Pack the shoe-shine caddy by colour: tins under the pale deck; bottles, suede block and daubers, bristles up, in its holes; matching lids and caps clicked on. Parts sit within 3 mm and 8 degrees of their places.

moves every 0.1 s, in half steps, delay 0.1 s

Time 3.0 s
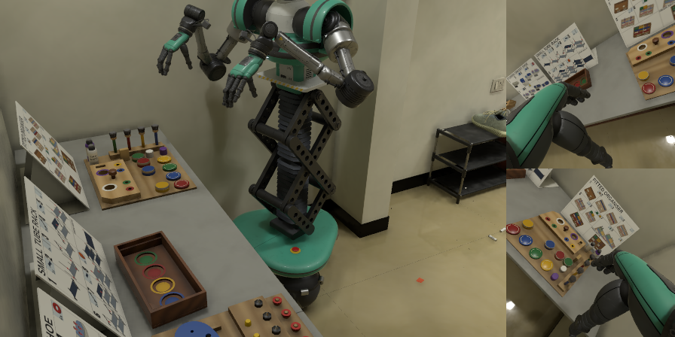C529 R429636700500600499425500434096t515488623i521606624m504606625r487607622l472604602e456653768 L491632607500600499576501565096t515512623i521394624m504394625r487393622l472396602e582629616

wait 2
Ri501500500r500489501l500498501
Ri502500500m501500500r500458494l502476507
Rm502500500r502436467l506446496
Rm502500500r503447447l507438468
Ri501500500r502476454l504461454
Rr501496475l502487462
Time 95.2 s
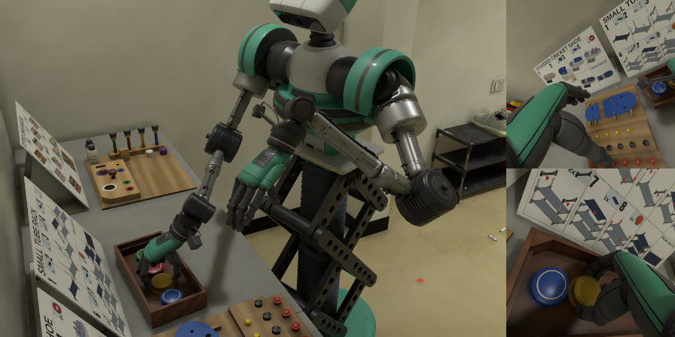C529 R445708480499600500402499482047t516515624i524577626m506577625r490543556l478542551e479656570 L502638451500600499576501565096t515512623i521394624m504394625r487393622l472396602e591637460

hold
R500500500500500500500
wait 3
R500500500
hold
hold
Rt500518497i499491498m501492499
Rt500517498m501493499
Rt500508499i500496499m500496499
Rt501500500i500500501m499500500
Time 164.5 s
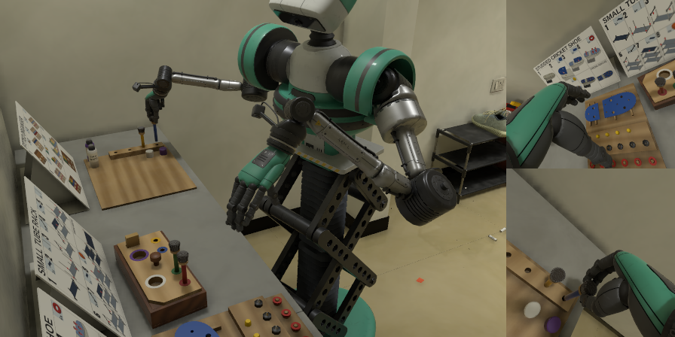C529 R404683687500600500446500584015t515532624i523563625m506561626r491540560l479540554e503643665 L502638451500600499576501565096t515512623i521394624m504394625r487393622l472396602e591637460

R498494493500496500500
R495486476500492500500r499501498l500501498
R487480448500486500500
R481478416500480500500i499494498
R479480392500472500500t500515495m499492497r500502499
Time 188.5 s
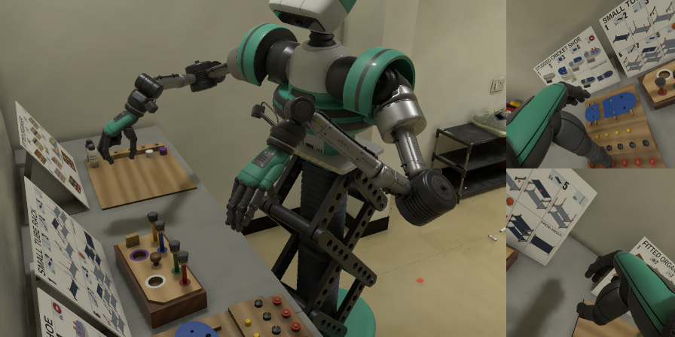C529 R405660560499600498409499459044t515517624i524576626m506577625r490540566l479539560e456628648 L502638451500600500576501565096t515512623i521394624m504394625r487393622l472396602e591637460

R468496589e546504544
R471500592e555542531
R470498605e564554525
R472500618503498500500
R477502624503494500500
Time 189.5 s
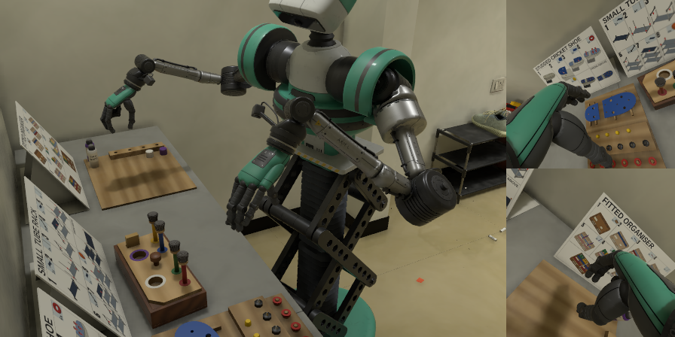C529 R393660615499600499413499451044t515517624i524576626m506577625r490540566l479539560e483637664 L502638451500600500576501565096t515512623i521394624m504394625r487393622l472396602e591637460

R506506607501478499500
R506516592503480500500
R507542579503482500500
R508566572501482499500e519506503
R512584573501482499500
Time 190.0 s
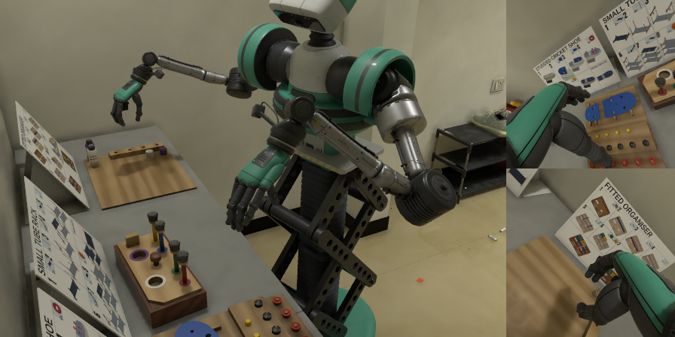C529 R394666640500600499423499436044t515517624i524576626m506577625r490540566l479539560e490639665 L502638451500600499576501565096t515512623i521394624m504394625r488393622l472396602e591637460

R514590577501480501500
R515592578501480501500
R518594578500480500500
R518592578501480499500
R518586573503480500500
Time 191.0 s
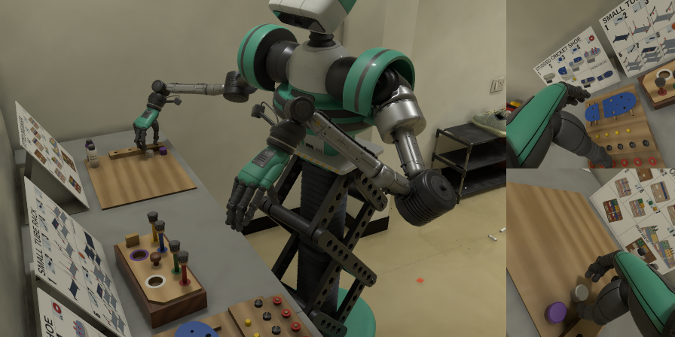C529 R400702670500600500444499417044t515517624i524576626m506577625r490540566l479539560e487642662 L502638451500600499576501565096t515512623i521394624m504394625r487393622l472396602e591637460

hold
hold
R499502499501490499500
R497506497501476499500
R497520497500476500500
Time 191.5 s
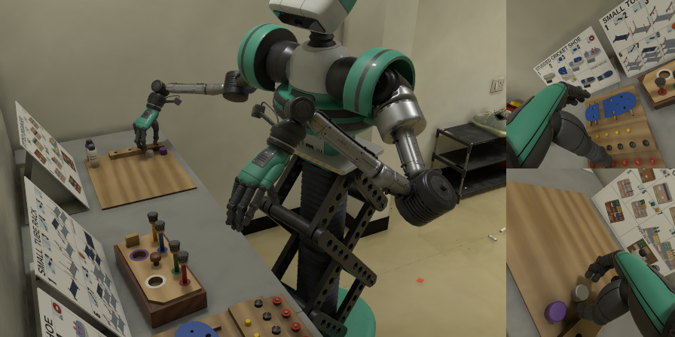C529 R400703670500600500447500415044t515517624i524576626m506577625r490540566l479539560e486642662 L502638451500600499576501565096t515512623i521394624m504394625r487393622l472396602e591637460

R500536500500488500500
R501538501
R501526501
hold
R501504499
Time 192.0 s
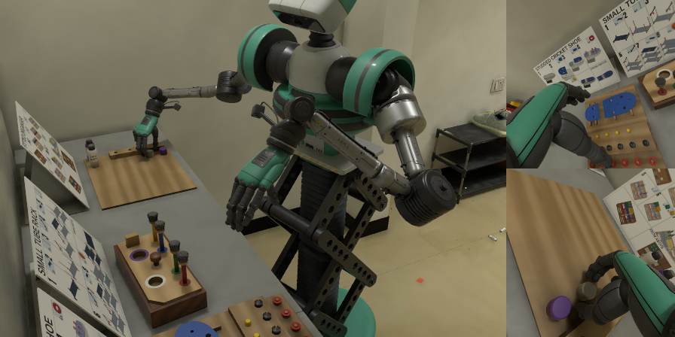C529 R400710670500600500454500411044t515517624i524576626m506577625r490540566l479539560e480641659 L502638451500600499576501565096t515512623i521394624m504394625r487393622l472396602e591637460

Rt500502500i500498500m500498500
R500500500t500505500i500495500m500495500
Ri500495500m500495500
Rt500504500i500494500m500495500
Rt500503500i500494500m500495500
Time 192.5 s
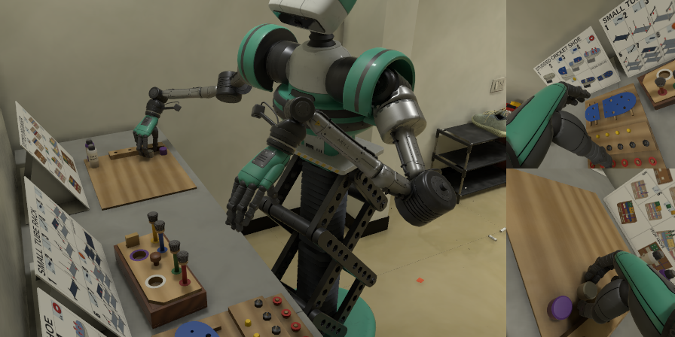C529 R400710670500600500454500411035t515521624i524571626m506572625r490540566l479539560e480641659 L502638451500600499576501565096t515512623i521394624m504394625r487393622l472396602e591637460

Rt500503500i500494500m500495500
Rt500503500i500494500m500495500
Rt500504500i500494500m500495500
Rt500504500i500494500m500495500
Rt500502499i500498499m500498499
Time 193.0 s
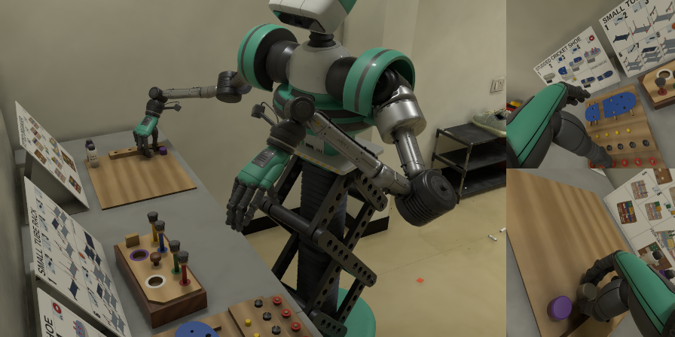C529 R400710669500600500454500411025t515524624i524563626m506565626r490540566l479539560e480641659 L502638451500600499576501565096t515512623i521394624m504394625r487393622l472396602e591637460

Rt501513497i499494498m500494497r500500498l500501498
Rt502524493i498490496m500490495r500500497l501500497
Rt503529490i498487495m499488494
R499486499500502500500r500500497l501501497
R493470496500504500500i498486495m499486494r500500497l501501497
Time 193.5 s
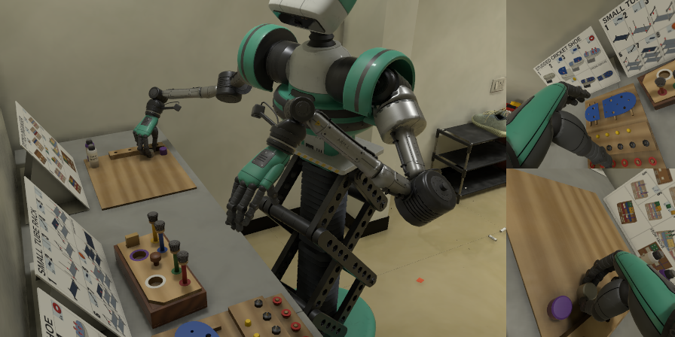C529 R400710670500600500454500411021t516527624i524561625m506564625r490540563l479539557e480641659 L502638451500600499576501565096t515512623i521394624m504394625r487393622l472396602e591637460

R474452487500512500500t502525492i498487496m500487495
R451442480500522500500t501518495i498490497m501490497r500500497l500500498
R428436470500532500500l500500498e480482501
R416436465500538500500r500501497l500500498e473478497
R412436461499542501500t501521494m499489496l500501498
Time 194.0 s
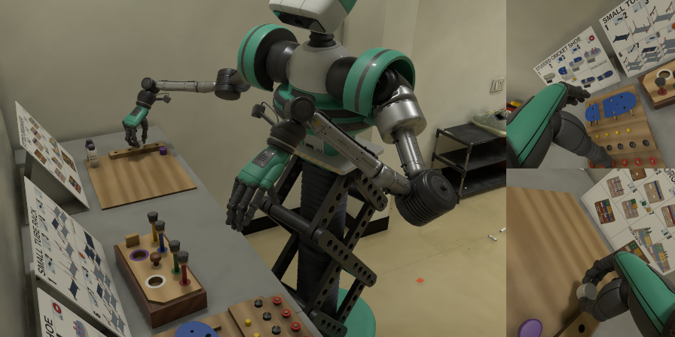C529 R389697665501600501440501420021t515526624i524561625m507565625r490540559l479540553e479639660 L502638451500600499576501565096t515512623i521394624m504394625r487393622l472396602e591637460

R412438461499542501500t502524492i498489496m499488495r500501498
R412444464499542501500t502527491i498487495m499486494
R412446464501542501500t503528490r499501499l500501499
R412456464501542501500
R412466464500542503500r500501499
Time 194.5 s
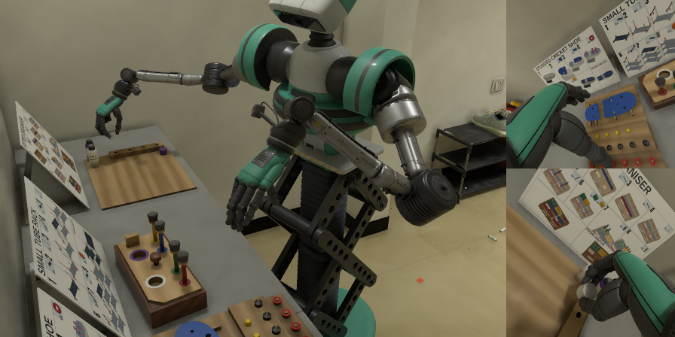C529 R367683655501600500415501447021t515527624i525561625m506564625r490542557l478541551e469633657 L502638451500600499576501565096t515512623i521394624m504394625r487393622l472396602e591637460

R423478469499538501500
R441486476500530503500
R464494486501518501500
hold
R497500500t503525491i497488496r499501499
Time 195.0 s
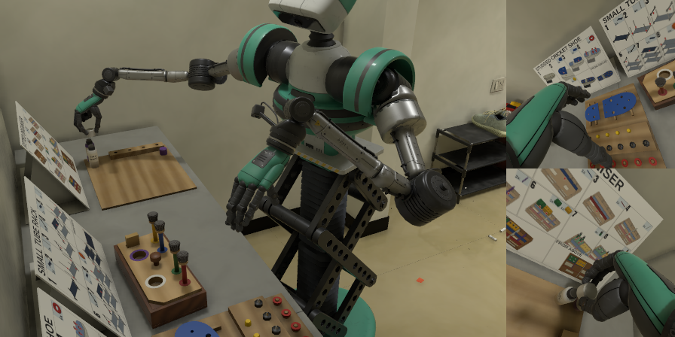C529 R352679648501600500405501470020t515527624i525561625m506565625r490542556l478542551e457627650 L502638451500600499576501565096t515512623i521394624m504394625r487393622l472396602e591637460

Rt503519494i497491497m500489495
hold
R499510499499500501500t503521494i498490497
R495536493m499489496
R494552492499500501500
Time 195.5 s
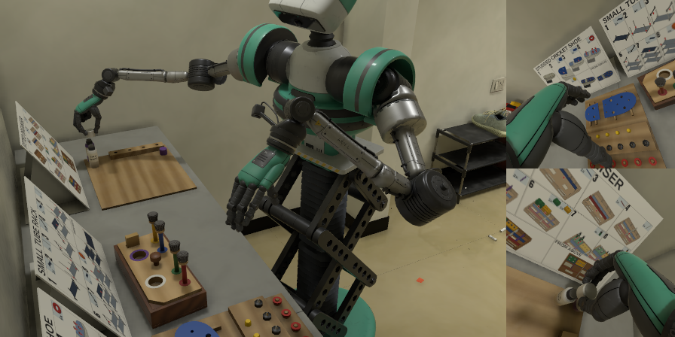C529 R352680648500600500405500470021t516526624i524561625m507564625r490543556l478542551e457627649 L502638451500600499576501565096t515512623i521394624m504394625r487393622l472396602e591637460

R496546496
R499528499
R501522501
R501522501
R500526500
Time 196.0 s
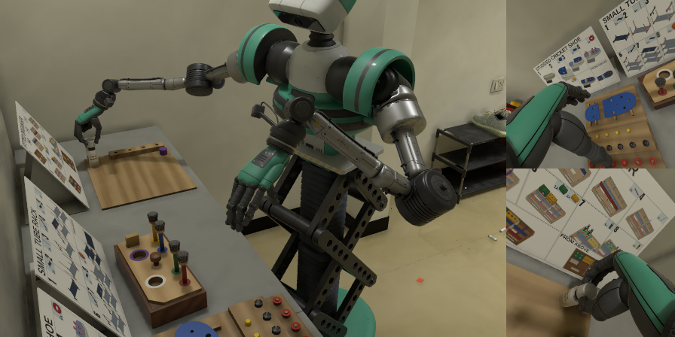C529 R351689647500600499405499469021t516527624i524561625m506564625r490543556l478542551e455630645 L502638451500600499576501565096t515512623i521394624m504394625r487393622l472396602e591637460

R500528500
R500530500
R501532501t502524492i498488496m500488495
R501530501t502527490i497487495m500486494
Rt502530489i497485495m499485494
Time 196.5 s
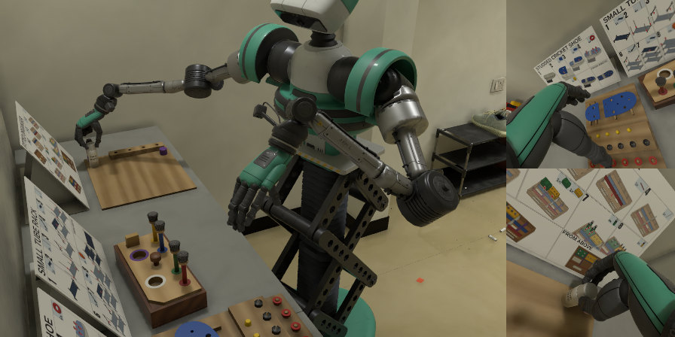C529 R351693647498600499405498469021t516527624i524561625m506564625r490543556l478542551e454631642 L502638451499600500576501565096t515512623i521394624m504394625r487393622l472396602e591637460

hold
Ri498486495
R503524503t502528490i498487495m500487495
R504506501t501525492i498489496m500489496
R503482500t501523493i498490496m500490496
R505470494t501521494i498491497
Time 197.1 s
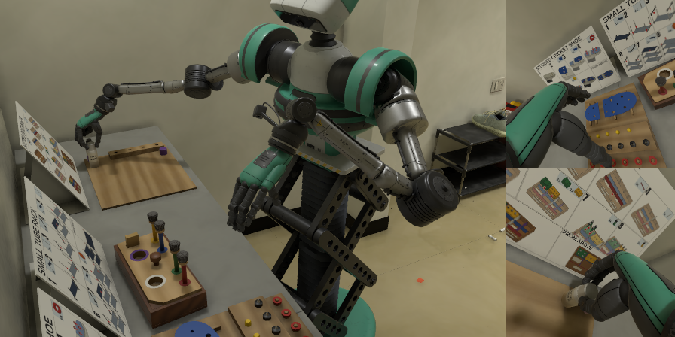C529 R351693647499600499405498469020t516527624i524560625m505563625r490543556l478542551e454631643 L502638451499600500576501565096t515512623i521394624m504394625r487393622l472396602e591637460

R506464484500498500500t501519494i498492497m500491496
R522468455500492500500t500513497i498495499m501494498
R538468422500488500500e542506543
R551474401500484500500t501514497i499494498m500493498e548508546
R557476392499484499500t501516496i499492497m500492497
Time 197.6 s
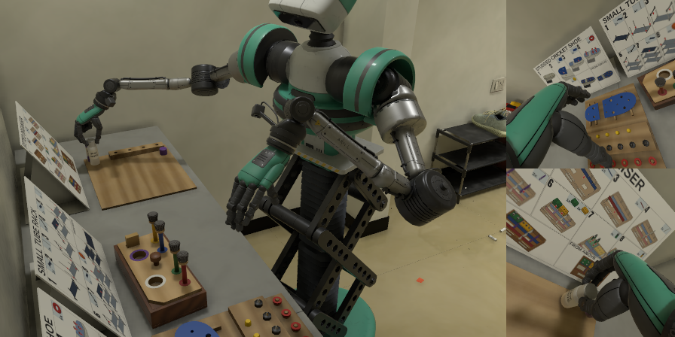C529 R355686639499600500406499466022t516526624i524561626m506564625r490543556l478542551e460632650 L502638451500600499576501565096t515512623i521394624m504394625r487393622l472396602e591637460

R555478391499484499500t502518495m500491496
R555478388499484499500
R557480389499482499500
R557480389499482499500
R557480389499484499500
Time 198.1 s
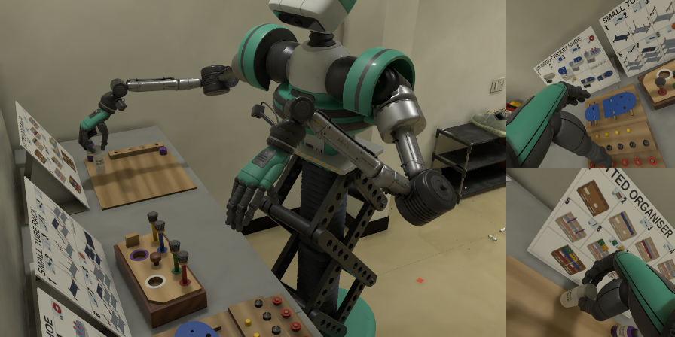C529 R369680613499600500412499453021t516526624i524560625m507564625r490543556l478542551e468634656 L502638451500600499576501565096t515512623i521394624m504394625r487393622l472396602e591637460

R557480389497484500500
R557480392499484501500
R557480392500482500500e484494491
R555480391499484499500
R554480392499484499500
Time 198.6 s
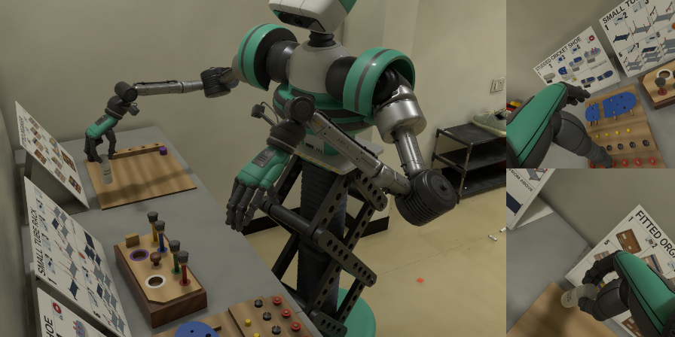C529 R384676585499600499419499441021t516526624i524560625m507564625r490543556l478542551e467635655 L502638451500600499576501565096t515512623i521394624m504394625r487393622l472396602e591637460

R557482392499484499500
R557482392500484500500
R557484392500484500500
R555482391500484500500
R557484392499484499500
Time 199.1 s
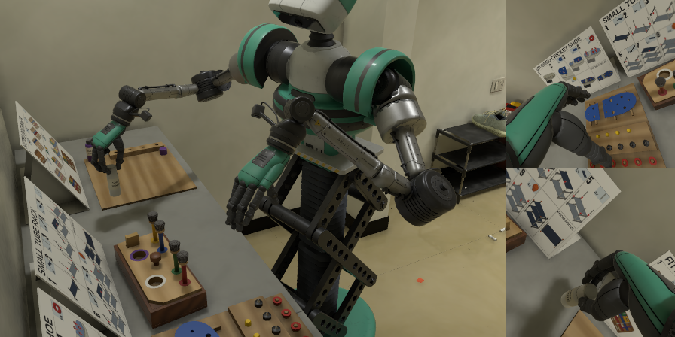C529 R396671561499600499427499432021t516526624i524560625m507564625r490543556l478542551e460637646 L502638451500600499576501565096t515512623i521394624m504394625r487393622l472396602e591637460

R555484391497484500500
R557484392497484500500
R557484392500482500500
R557486392500484500500
R557486389500484500500
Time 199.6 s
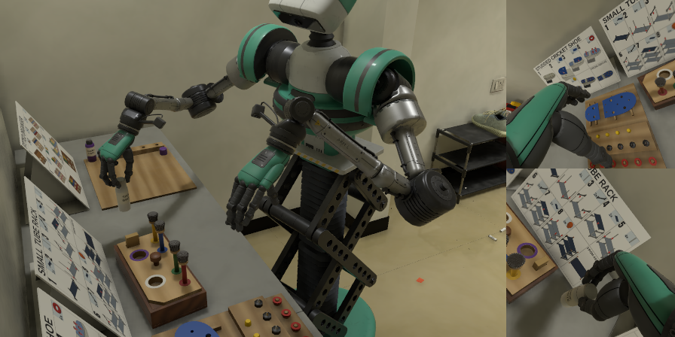C529 R412667531499600499439499421021t516526624i524560625m507564625r490543556l478542551e455644627 L502638451500600499576501565096t515512623i521394624m504394625r487393622l472396602e591637460

R557490389499484499500t503517495i498493498m499491497
R557494392497484500500
R555500394499484501500
R557502392499484501500
R558502391500484500500
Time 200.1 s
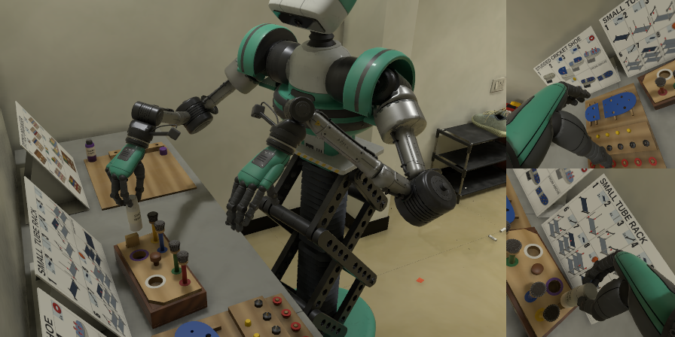C529 R425665507499600499449498414021t518526624i524561626m506564625r490543556l478542551e454647604 L502638451500600499576501565096t515512623i521394624m504394625r487393622l472396602e591637460

R557504392499484499500
R553512400497484500500t500516495i499492497
R545522411497486500500
R537532429499490501500
R530538443499492501500
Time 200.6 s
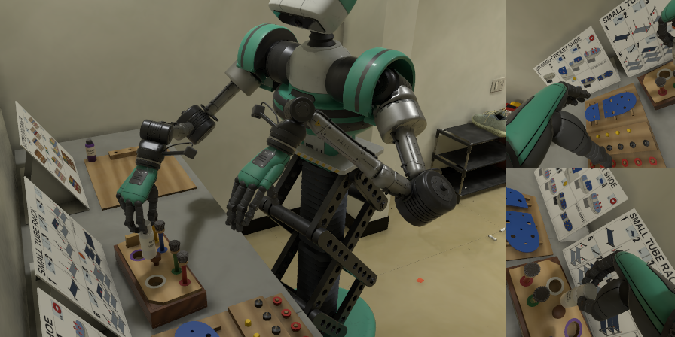C529 R440667478500600498463498407021t518526624i524561625m506563625r490543556l478542551e458646582 L502638451500600499576501565096t515512623i521394624m504394625r487393622l472396602e591637460

R518530465
R508514485
R501502499499500499500t499517496
hold
R499500501
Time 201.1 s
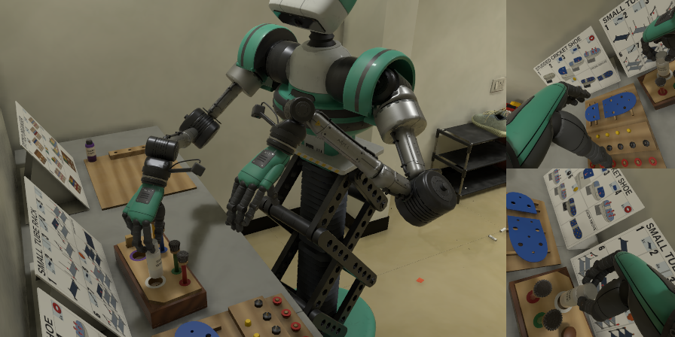C529 R444673470499600498466498406021t518526624i524561625m506563625r490543556l478542551e461646576 L502638451500600499576501565096t515512623i521394624m504394625r487393622l472396602e591637460

hold
hold
hold
R497510497508500500500
R494522492517500499500
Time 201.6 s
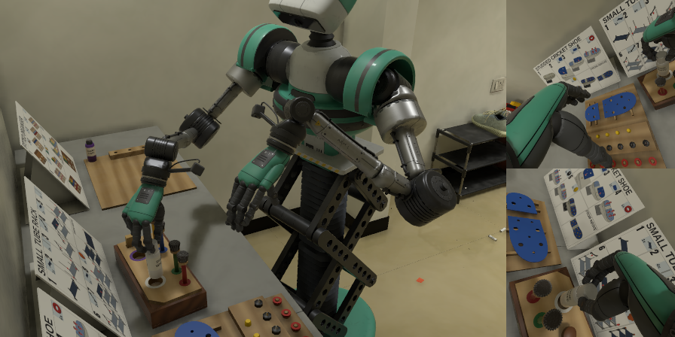C529 R444673470500600498466498406021t517526624i524560625m506564625r490543556l478542551e461646576 L502638451500600499576501565096t515512623i521394624m504394625r487393622l472396602e591637460

R494526489515500498500
R497522492508500500500
R498514493503500500500
R498506493
R499502499494500503500
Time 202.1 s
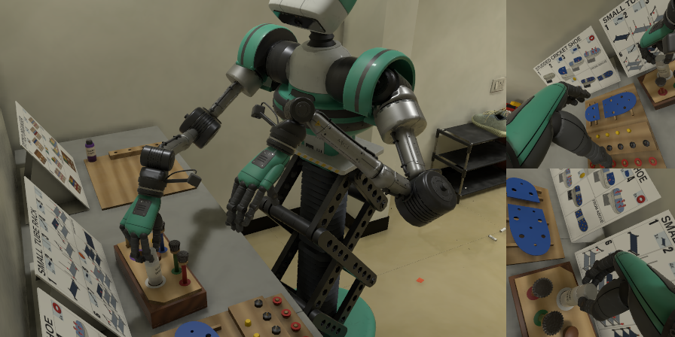C529 R443678468501600508467507406021t517526624i524560625m506564625r490543556l478542551e462643571 L502638451500600499576501565096t515512623i521394624m504394625r487393622l472396602e591637460

R502504507489500503500
R504506514488500505500
R504506514488500505500
R503506511492500503500i499494498m500491495
R505508507496500502500
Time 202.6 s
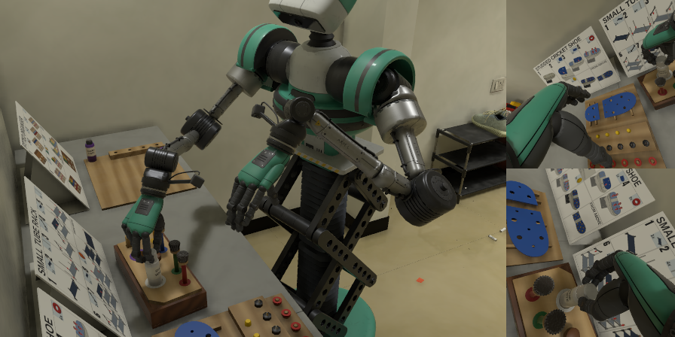C529 R443679469498600500467499406021t516526624i524560625m506564625r490543556l478542551e462647576 L502638451500600499576501565096t515512623i521394624m504394625r487393622l472396602e591637460

hold
hold
hold
R499508501
R500516503t500513497i499495499m500493498
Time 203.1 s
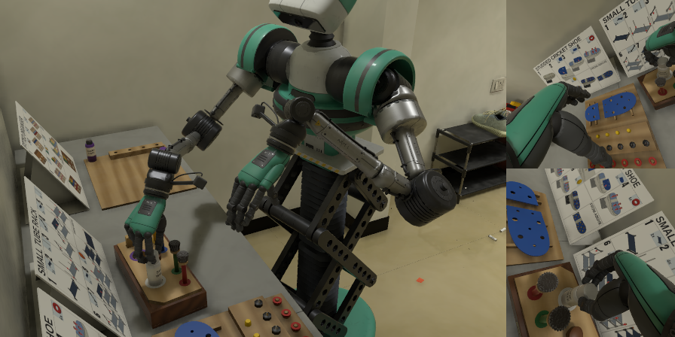C529 R444681470497600498466497406021t516526624i524560625m506564625r490543556l478542551e462648577 L502638451500600499576501565096t515512623i521394624m504394625r487393622l472396602e591637460

R501516501t500504499i500498499m500498499
Rt500499500i500501500m500501500
Rt500499500i500501500m500501500
Rt500498500i500502500m500502500
Rt500498500i500503500m500502500
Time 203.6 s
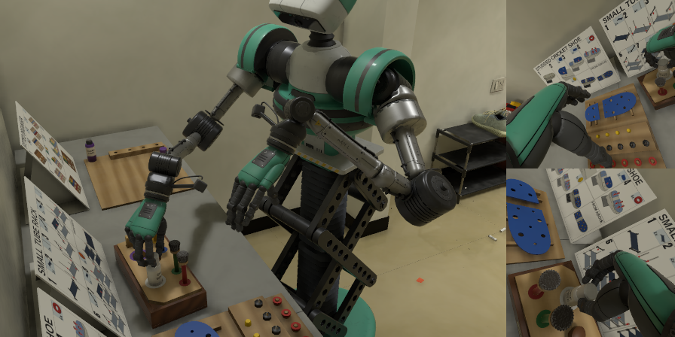C529 R444683470497600498466497406024t516524625i525562625m506565625r490543556l478542551e463649578 L502638451500600499576501565096t515512623i521394624m504394625r487393622l472396602e591637460

Rt500495500i500508500m500506500r500499501l500499501
Rt499495500i499510500m500507500r500499502
Rt499497500r500500505l501498505
Rt499500500r500499504l501499504
R500494500r500499507
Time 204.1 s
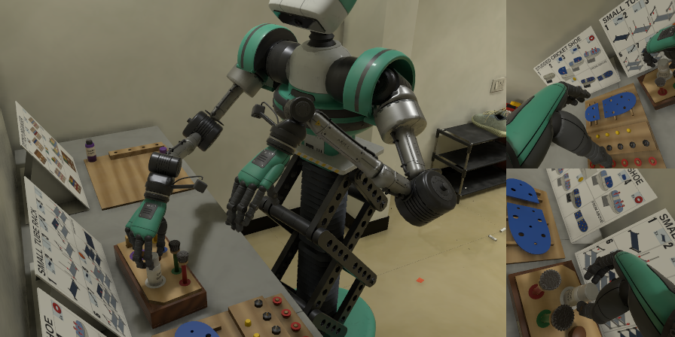C529 R444683470497600498466497406038t516519625i524572625m506573625r490542559l478540554e463649578 L502638451500600499576501565096t515512623i521394624m504394625r487393622l472396602e591637460

R499474501i500501500l501498503
R499452501t500498500i500503500m500502500r500499505l501499503
R498450509t500497500i500503500m500503500r500500502
R494464519r500500501
R484476548500502500500i500501500l500500501
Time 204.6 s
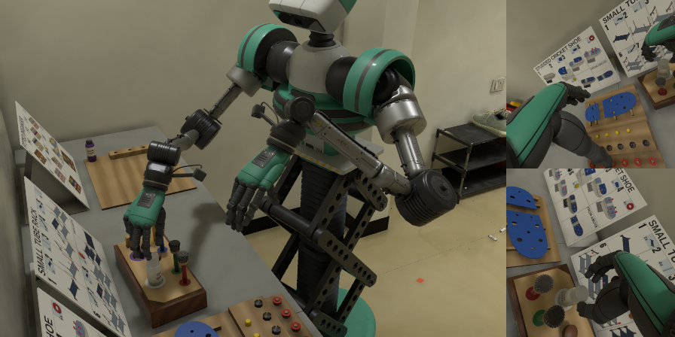C529 R444675471497600498466497406042t515518625i524575625m506575625r490540566l479539558e462647578 L502638451500600499576501565096t515512623i521394624m504394625r487393622l472396602e591637460

R473480578
R467482602500504497500e472508591
R466484612501504499500
R465488617501504499500l500501501
R465492617501504499500
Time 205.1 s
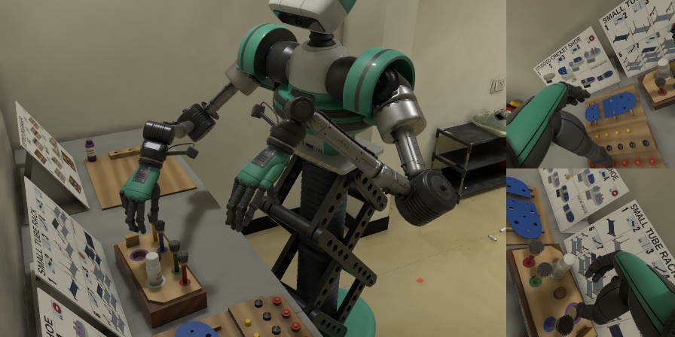C529 R437671493497600497464496407044t515517625i524576625m506576625r490540566l479538559e456649595 L502638451500600500576501565096t515512623i521394624m504394625r487393622l472396602e591637460

R467496618501504499500
R469498618501504499500
R469502618501504499500
R471506616501504499500
R471514616501504499500
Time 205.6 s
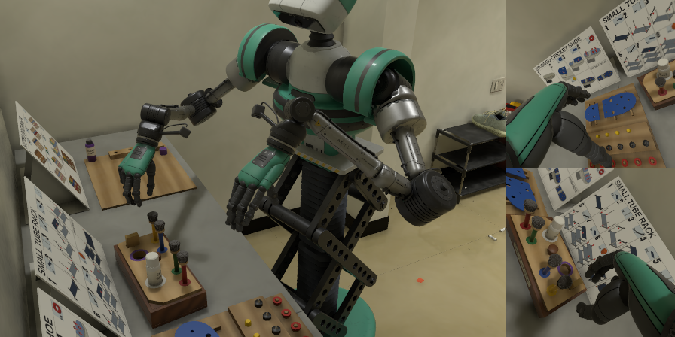C529 R428671522498600498460497408044t515517625i524576625m506576625r490540566l478539560e456647622 L502638451500600500576501565096t515512623i521394624m504394625r487393622l472396602e591637460

R472518618501504499500
R474520619503504500500
R478518617503504500500
R480518609501504499500e536430589
R484518601e553472567
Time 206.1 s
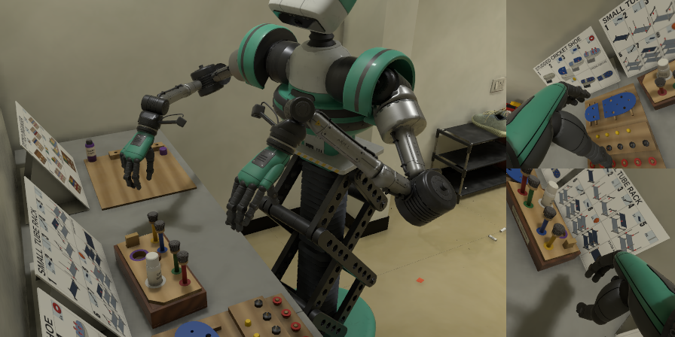C529 R422675551498600498457498410044t515517625i524576625m506576625r490540566l478539560e461632651 L502638451500600500576501565096t515512623i521394624m504394625r487393622l472396602e591637460

R484522604501504499500e572508554
R483524611501504499500
R482524618501504499500
R484524623501504499500
R487526622504506498500
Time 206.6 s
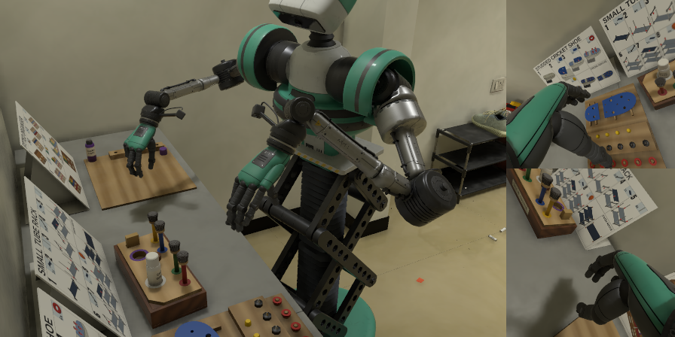C529 R417680578498600498454497411044t515517625i524576625m506576625r490540566l478539560e479631665 L502638451500600500576501565096t515512623i521394624m504394625r487393622l472396602e591637460

R488526621504506498500
R488526621
R489526622501504499500
R491526621501506499500e547502507
R494526621
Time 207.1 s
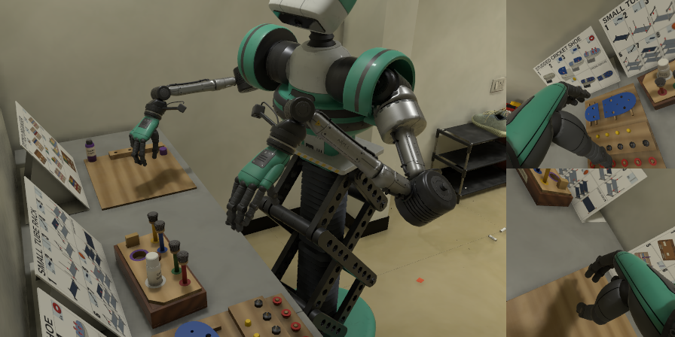C529 R414686608498600499451498413044t515517625i524576625m506576625r490540566l478539560e496636669 L502638451500600500576501565096t515512623i521394624m504394625r487393622l472396602e591637460

R495526619501504499500
R496526618501504499500
R496526618501504499500
R496526618501504499500
R498524619501506499500
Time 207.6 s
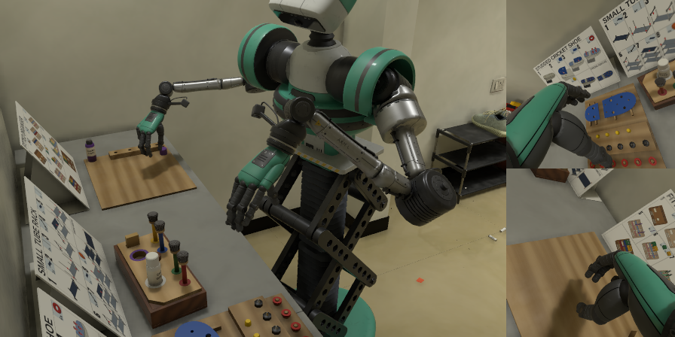C529 R412693638499600499448499415044t515517625i524576625m506576625r490540566l478539560e504636670 L502638451500600499576501565096t515512623i521394624m504394625r487393622l472396602e591637460

R499524618
R502526617501504499500e485494502
R500526616501504499500e476492503
R502526602503504500500e475492501
R501524579501504501500
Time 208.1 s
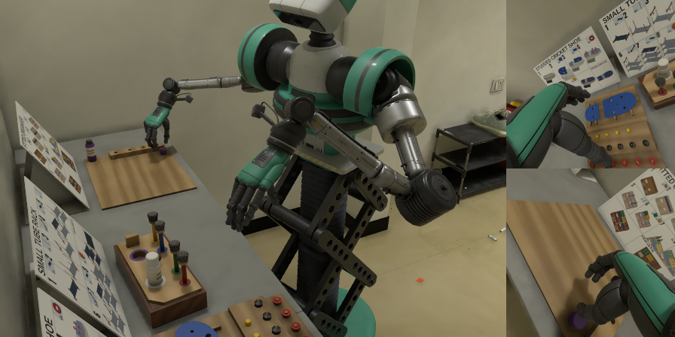C529 R412699667500600499444499417044t515517625i524576625m506576625r490540566l478539560e502636670 L502638451500600499576501565096t515512623i521394624m504394625r487393622l472396602e591637460

R501516547
R503508521
R500500503501500499500
hold
hold
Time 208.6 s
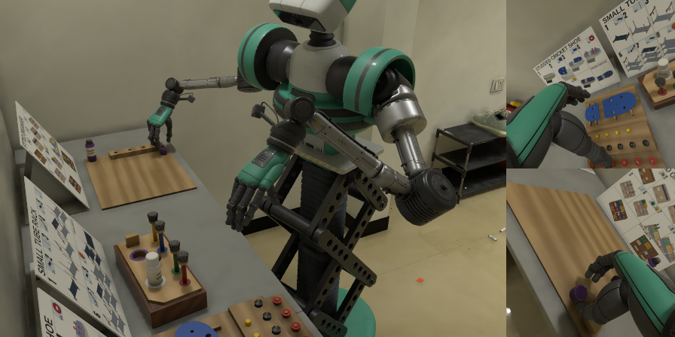C529 R413702676500600499443499418044t515517625i524576625m506576625r490540566l478539560e498636669 L502638451500600499576501565096t515512623i521394624m504394625r487393622l472396602e591637460

R500502500501500501500
R500508500
R500526500
R499540499501500499500
R500538500
